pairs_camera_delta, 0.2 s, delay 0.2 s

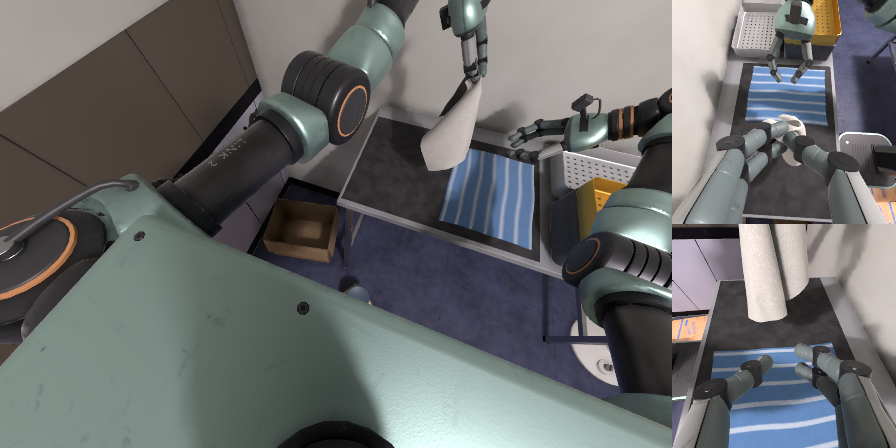R 450 -194 559, -60 -1 80, 44 -84 32, 23, tips 0 -21 146, 12 20 147, -12 20 147. L 288 -312 462, 53 53 67, -36 85 -39, 0, tips 0 7 145, 12 -3 145, -12 -3 147. Base. Camera 1393, -2 -45 -89

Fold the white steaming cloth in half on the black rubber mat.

R: position x=+0 y=+0 z=+0 rotation rx=+0.1 ry=+0.0 rz=+0.0 grip=-1 thumb thumb_x=+0 thumb_y=+0 thumb_z=+0 index index_x=+0 index_y=+0 index_z=+0 middle middle_x=+0 middle_y=+0 middle_z=+0 | L: position x=-4 y=+4 z=+11 rotation rx=+0.7 ry=-0.2 rz=-1.0 thumb thumb_x=+0 thumb_y=-27 thumb_z=-17 index index_x=+0 index_y=+19 index_z=-10 middle middle_x=+0 middle_y=+22 middle_z=-13 | base forward=+0 left=+0 turn_left=+0.0
